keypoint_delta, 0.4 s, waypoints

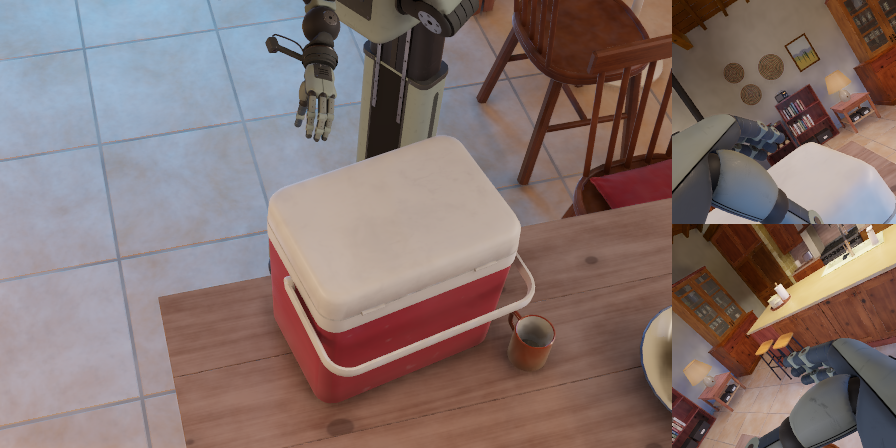R -135 962 1438, 38 10 -92, -92 16 -36, 81, tips 13 -10 103, 18 89 104, 3 90 105, -11 90 102. L -3 1280 1238, -21 78 -59, -25 54 80, 81, tips 13 10 103, 18 -89 104, 3 -90 106, -10 -90 102. Camera 1727, 3 78 62, 100 -4 0

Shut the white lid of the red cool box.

R500500499 L500497503498500499499500500t500500501i500500500m500500500r500501500
